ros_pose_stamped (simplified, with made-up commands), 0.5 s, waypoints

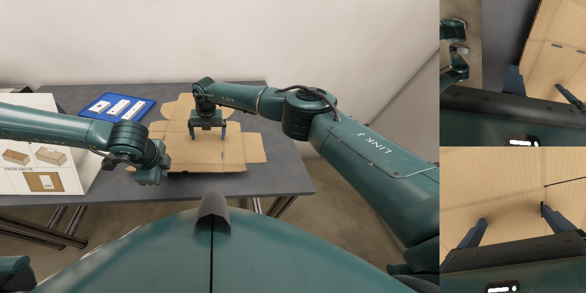R 560 29 15, 1 0 -100, -2 -100 0, 110. L 369 163 53, 23 -1 -97, 97 -2 23, 0. Base. Head -2 50. Camera 104 -2 485, 65 -2 -76, -3 -100 0
right_pose: {position: {x: 0.5598, y: 0.0291, z: 0.0149}, orientation: {x: -1.000, y: 0.011, z: -0.007, w: 0.000}}
right_gripper: {position: 0.1098}
left_pose: {position: {x: 0.3691, y: 0.1630, z: 0.0531}, orientation: {x: 0.711, y: 0.694, z: 0.080, w: 0.083}}
left_gripper: {position: 0.0000}
base: {forward: 0.0000, left: 0.0000, turn_left: 0.000}
head: {pan: -0.033, tilt: 0.866}

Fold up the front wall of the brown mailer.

right_pose: {position: {x: 0.5572, y: 0.0288, z: 0.0019}, orientation: {x: -1.000, y: 0.005, z: -0.003, w: -0.004}}
right_gripper: {position: 0.1100}
left_pose: {position: {x: 0.4312, y: 0.1601, z: 0.0626}, orientation: {x: 0.702, y: 0.685, z: 0.133, w: 0.140}}
left_gripper: {position: 0.0001}
base: {forward: 0.0000, left: -0.0001, turn_left: 0.000}
